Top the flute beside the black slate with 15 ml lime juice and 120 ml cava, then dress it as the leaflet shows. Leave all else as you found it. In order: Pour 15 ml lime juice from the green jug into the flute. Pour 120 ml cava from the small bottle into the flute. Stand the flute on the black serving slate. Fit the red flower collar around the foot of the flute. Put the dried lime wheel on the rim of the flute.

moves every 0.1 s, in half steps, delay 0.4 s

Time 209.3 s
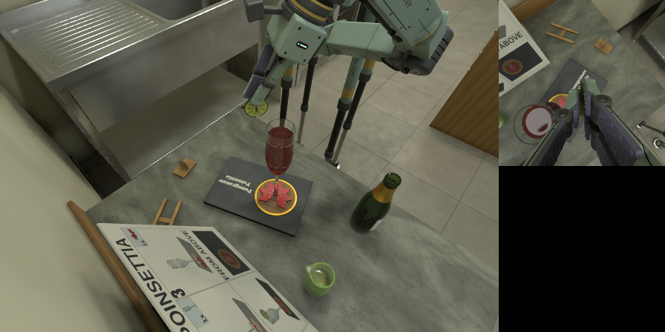C552 R500570346453588494486500599004e588574388

hold
R500500500
R500500500500500500500
R501496491501506503500
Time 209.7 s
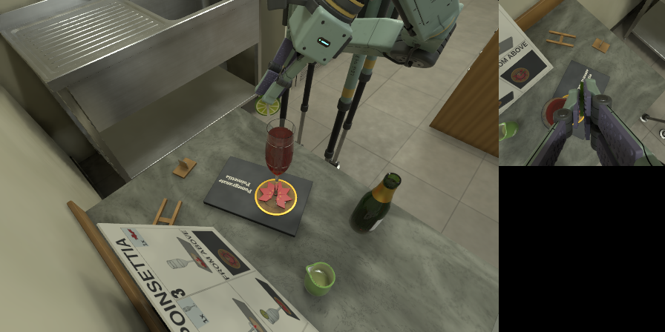C552 R504566342450586498497500600004e587571389

R503492478501512506500
R503492466501516510500
R502494461501516513500
R500504471499510509500
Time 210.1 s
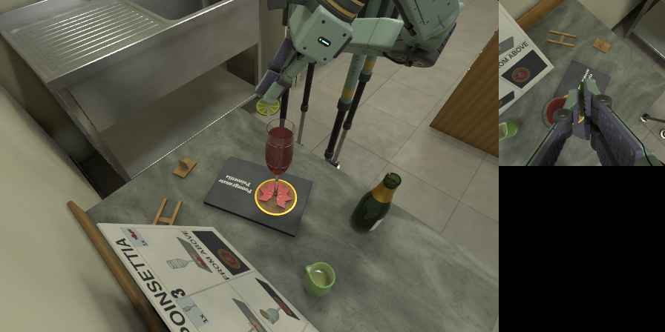C552 R505566342449586498497500600004e587571389

R499516487499504504500
R499518497
R501514498
R500508500
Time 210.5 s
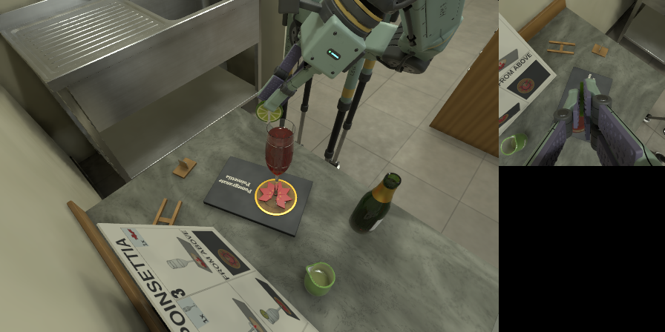C552 R505564334443582506509499600004e583572386

hold
hold
hold
R500510500
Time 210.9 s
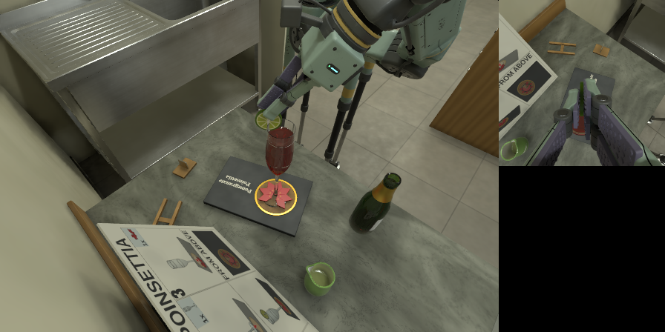C552 R505567333442582506510500600004e583575385

R501520498
R503524499499502497500
R503522499
R500514500
